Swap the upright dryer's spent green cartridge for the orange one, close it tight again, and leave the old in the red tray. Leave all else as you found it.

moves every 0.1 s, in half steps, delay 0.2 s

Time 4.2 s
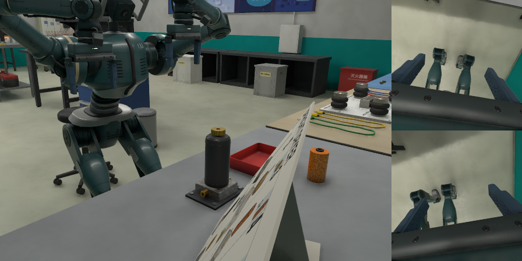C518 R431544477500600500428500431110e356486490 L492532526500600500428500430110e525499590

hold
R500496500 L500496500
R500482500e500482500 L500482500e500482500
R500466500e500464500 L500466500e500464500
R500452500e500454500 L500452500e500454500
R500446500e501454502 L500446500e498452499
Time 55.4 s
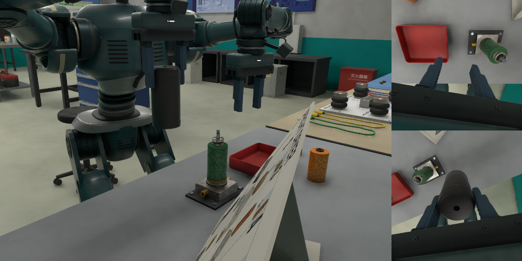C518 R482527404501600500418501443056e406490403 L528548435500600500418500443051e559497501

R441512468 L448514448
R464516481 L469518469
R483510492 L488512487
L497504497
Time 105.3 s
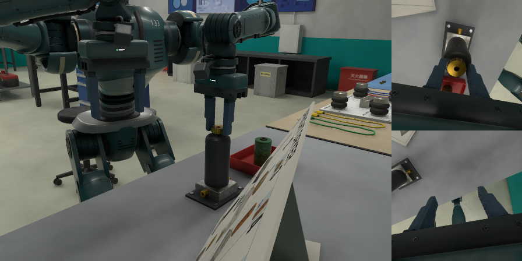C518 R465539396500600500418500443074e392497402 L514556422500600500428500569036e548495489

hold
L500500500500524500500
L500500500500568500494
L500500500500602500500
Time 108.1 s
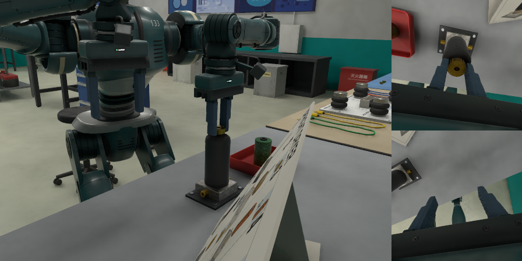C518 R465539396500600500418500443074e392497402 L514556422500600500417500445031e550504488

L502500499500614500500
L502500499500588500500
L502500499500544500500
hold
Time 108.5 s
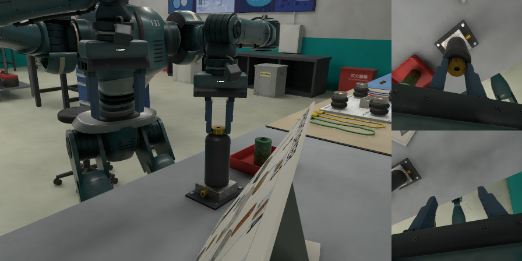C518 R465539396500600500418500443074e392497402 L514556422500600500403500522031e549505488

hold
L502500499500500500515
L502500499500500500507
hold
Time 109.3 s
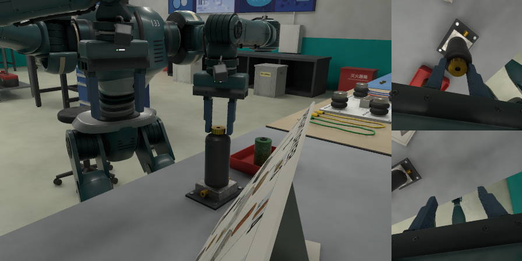C518 R465539396500600500418500443074e392497402 L514556422500600500405500532038e549505488

L500498500500392500500
L500500500500388500500
L500500500500388500500
L500500500501388502500
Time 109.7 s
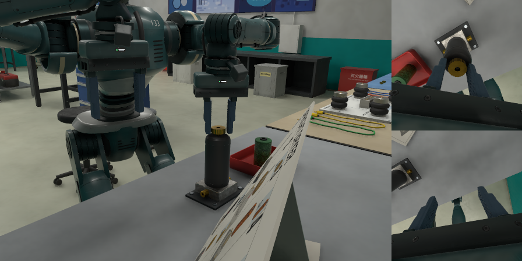C518 R465539396500600500418500443074e392497402 L514556422500600500405500469038e550504488

L498500501501388502500
L500500500500386500500
L500500500502386499500
L500500500500388500500
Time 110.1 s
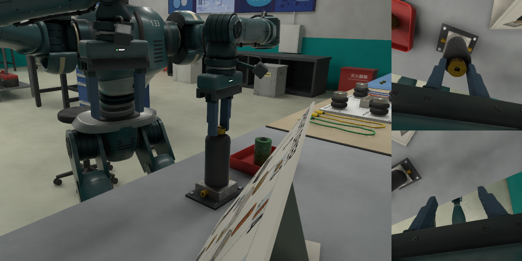C518 R465539396500600500418500443074e392497402 L514556422500600500459500409038e549503488

L500500500500388500500
L500500500500388500500
L500500500501388502500
L500500500501386502500e501486504
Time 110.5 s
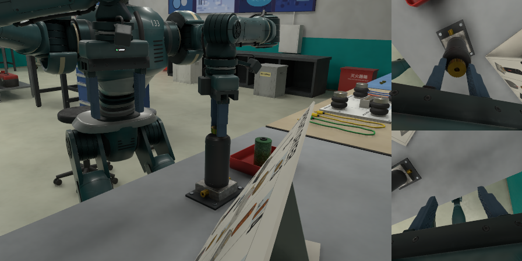C518 R465539396500600500418500443074e392497402 L514556422500600500540500408038e549502488

L500500500500386500500
L500500500500388500500
L498500501500386500500
L500500500502390499500
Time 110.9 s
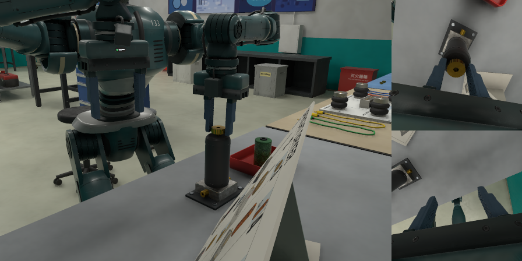C518 R465539396500600500418500443074e392497402 L514556422500600500598500479038e549500489

L500500500500388500500
L500500500500386500500
L500500500500388500500
L500500500501388502500
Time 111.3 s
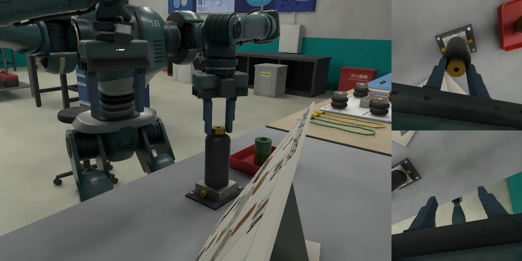C518 R465539396500600500418500443074e392497402 L514556422500600500582500558038e549499489

L500500500501388502500
L500500500502386499500
L500500500502388499500
L500500500500388500500
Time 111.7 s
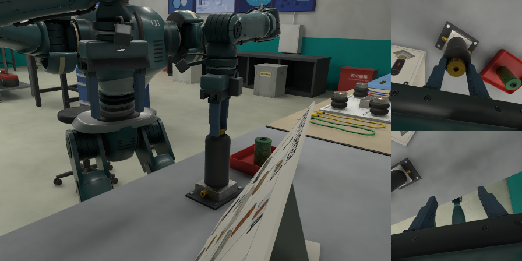C518 R465539396500600500418500443074e392497402 L514556422500600500522500598038e549497489

L500500500500388500500
L498500501500394500500
L498500501500432500500
L500500500
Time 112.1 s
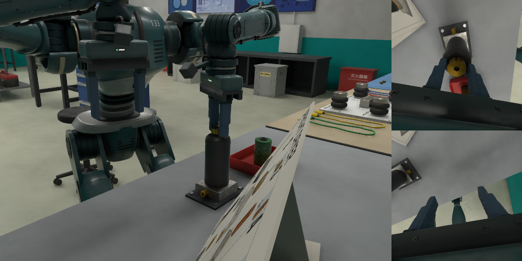C518 R465539396500600500418500443074e392497402 L514556422500600500436500577038e548496489

hold
L500500500501500502489
hold
L500500500500500500500
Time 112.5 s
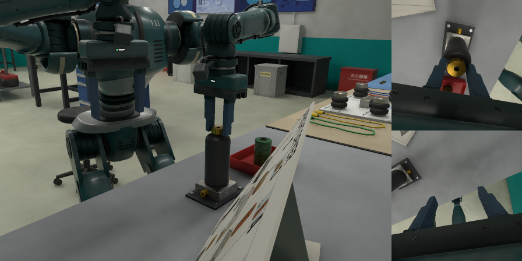C518 R465539396500600500418500443074e392497402 L514556422500600500428500569038e548496489

hold
L501500502500508500500
L501500502500546500494
L501500502500588500500
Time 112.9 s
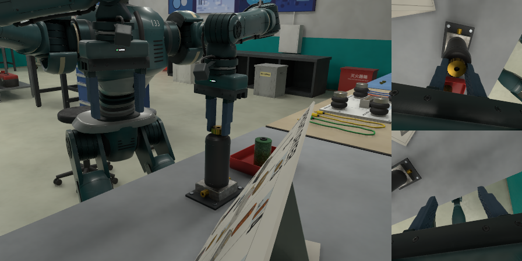C518 R465539396500600500418500443074e392497402 L514556422500600500428500570031e548496489

L501500502499608498500
L501500502499614498500
L501500502500614500500
L501500502500614500500
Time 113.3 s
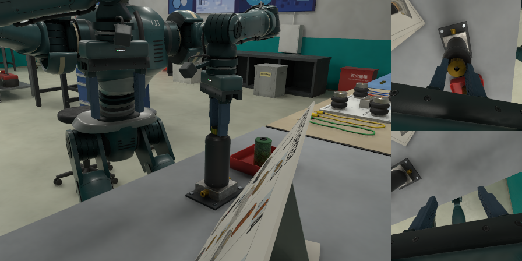C518 R465539396500600500418500443074e392497402 L514556422500600500483500599031e549498489

L501500502498616501500
L501500502498614501500
L501500502498614501500e502502501
L501500502500614500500
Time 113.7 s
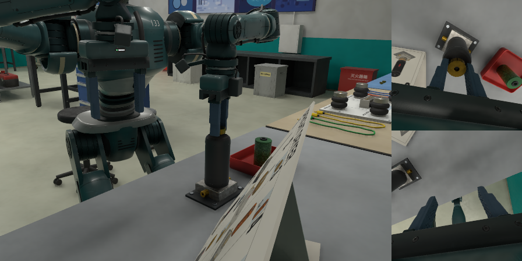C518 R465539396500600500418500443074e392497402 L514556421500600500562500579031e549500488

L501500502500614500500
L501500502498616501500
L501500502498616501500
L501500502500614500500
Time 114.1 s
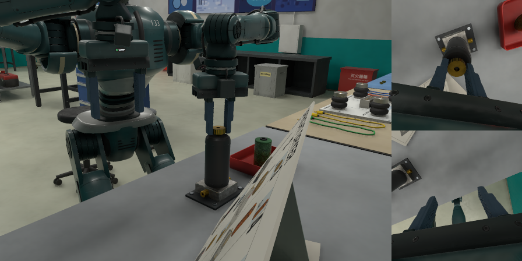C518 R465539396500600500418500443074e392497402 L514556421500600500600500507031e549501488

L501500502500614500500
L501500502500612500500
L502500501499612498500
L502500501499614498500
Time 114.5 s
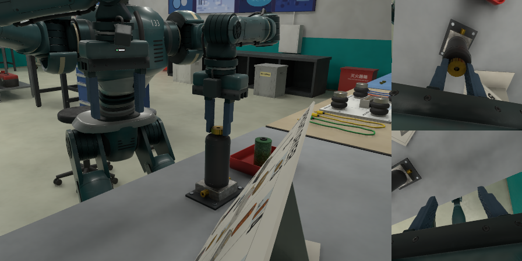C518 R465539396500600500418500443074e392497402 L514556421500600500572500430031e549502488

L502500501500614500500
L502500501500612500500
L502500501498612499500
L502500501498614499500
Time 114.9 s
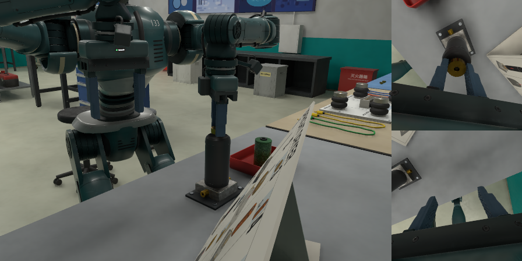C518 R465539396500600500418500443074e392497402 L514556422500600500496500400031e549503488

L502500501500612500500
L502500501500610500500
L502500501500612500500
L502500501500614500500
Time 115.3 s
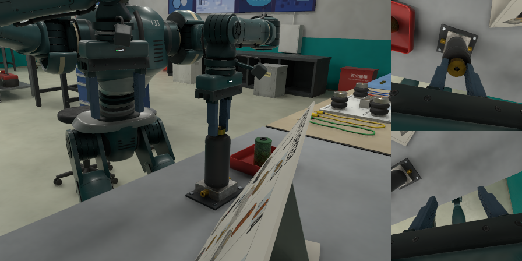C518 R465539396500600500418500443074e392497402 L514557422500600500424500436031e549504488

L502500501500612500500
L502500501500604500500
L502500501498566501500
hold
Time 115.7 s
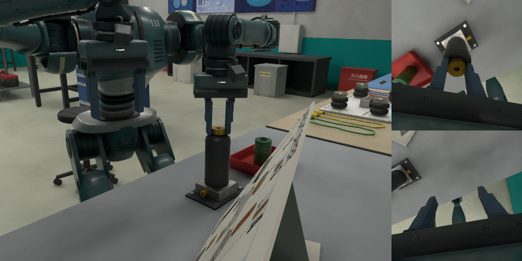C518 R465539396500600500418500443074e392497402 L514557422500600500401500513031e549505488

hold
hold
L502500501500500500515
L502500501500500500507
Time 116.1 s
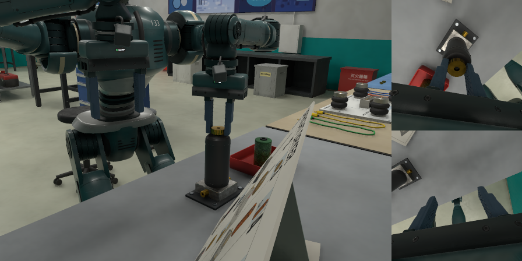C518 R465539396500600500418500443074e392497402 L514557422500600500406500533031e550505488

hold
hold
L499500498500474500500
L500500500502430499500e498490499
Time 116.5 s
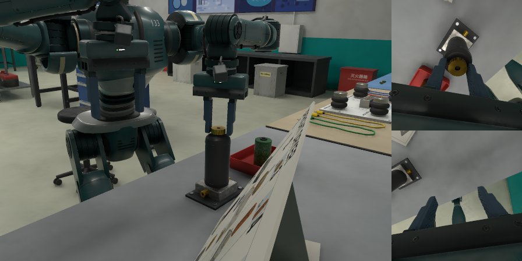C518 R465539396500600500418500443074e392497402 L514557422500600500406500533038e550505489

L500500500502400499500
L500498500500388500500
L498500501500386500500
L500500500500388500500
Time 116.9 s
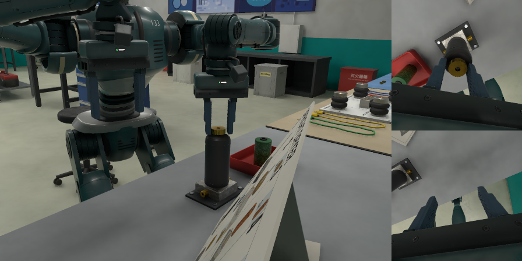C518 R465539396500600500418500443074e392497402 L514557422500600500405500469038e549504488

L500500500500388500500
L500500500501388502500
L500500500501386502500
L500500500500388500500
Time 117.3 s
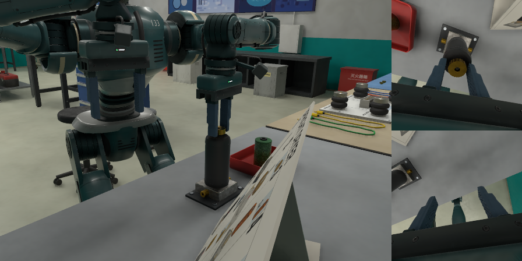C518 R465539396500600500418500443074e392497402 L514557422500600500459500409038e549504488

L500500500500388500500
L500500500500388500500
L500500500500388500500e498486499
L500500500500386500500
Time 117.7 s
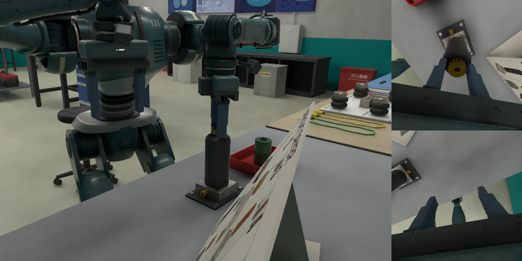C518 R465539396500600500418500443074e392497402 L514557422500600500540500408038e550503489

L500500500500388500500
L500500500500388500500
L500500500501386502500
L498500501501390502500
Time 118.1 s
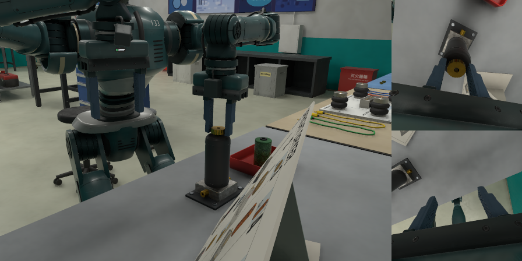C518 R465539396500600500418500443074e392497402 L514557422500600500595500469038e549501489

L500500500500388500500
L500500500502388499500
L500500500502386499500
L500500500500386500500
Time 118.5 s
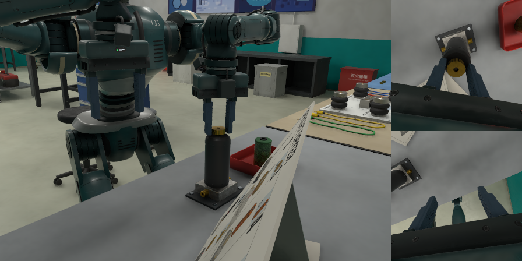C518 R465539396500600500418500443074e392497402 L514557422500600500587500549038e549500489

L500500500500386500500
L500500500500388500500
L500500500500388500500
L498500501501388502500
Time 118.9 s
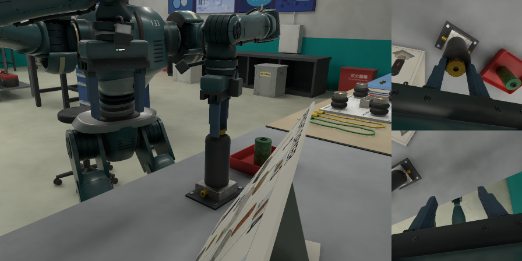C518 R465539396500600500418500443074e392497402 L514557422500600500512500599038e549498489

L500500500501386502500
L500500500502386499500e496484501
L500500500502412499500
L499498498500456500500
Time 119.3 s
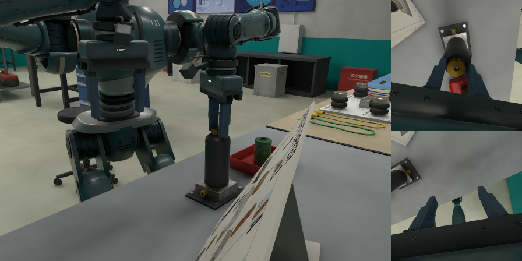C518 R465539396500600500418500443074e392497402 L514557422500600500443500582038e549496489

L500500500
hold
L500500500500500500489
L500500500
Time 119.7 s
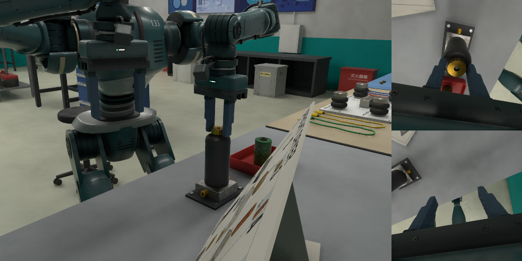C518 R465539396500600500418500443074e392497402 L514557422500600500428500569038e548495489

hold
hold
L500500500500526500500
L500500500500570500494
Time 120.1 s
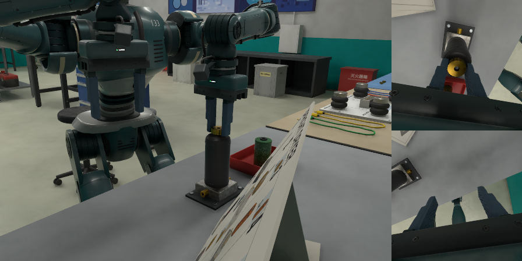C518 R465539396500600500418500443074e392497402 L514556422500600500428500569031e548495489

L500500500500602500500
L500500500500612500500
L500500500500612500500
L501500502500612500500
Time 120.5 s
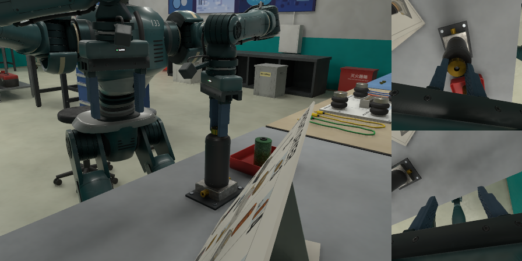C518 R465539396500600500418500443074e392497402 L514557422500600500484500599031e549497489

L501500502498614501500
L501500502498612501500
L501500502498612501500
L501500502500614500500
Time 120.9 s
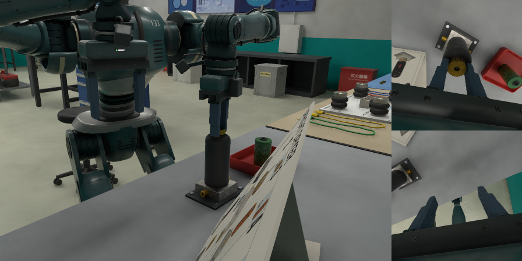C518 R465539395500600500418500443074e392497402 L514557421500600500562500578031e549499488

L501500502500614500500
L501500502500614500500
L501500502498612501500
L501500504498612501500
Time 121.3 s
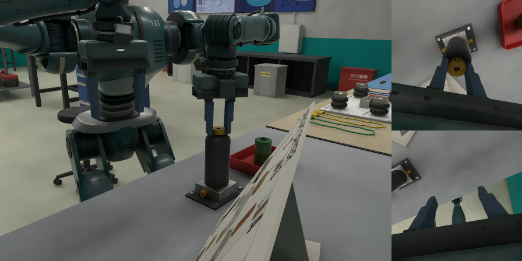C518 R465539396500600500418500443074e392497402 L514557421500600500600500506031e549501488

L501500504500612500500
L501500504499612498500
L503500503499612498500
L502500501499614498500
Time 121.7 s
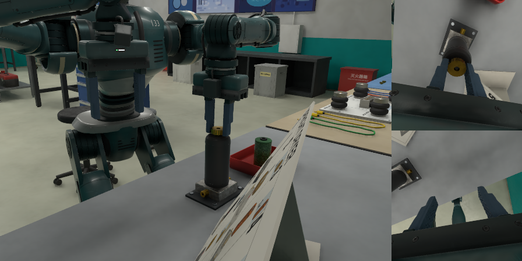C518 R465539396500600500418500443074e392497402 L514557421500600500572500430031e549503488

L502500501499612498500
L502500501499612498500e501494502
L502500501499612498500
L502500501499612498500
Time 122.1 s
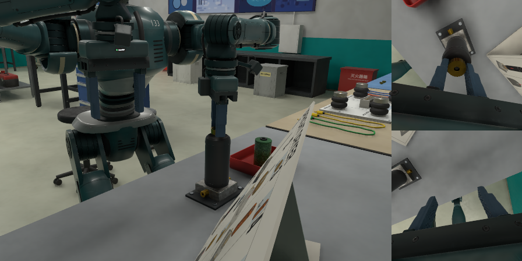C518 R465539396500600500418500443074e392497402 L514557422500600500496500400031e549503488

L502500501500612500500
L502500501498612501500
L502500501498614501500
L502500501498612499500
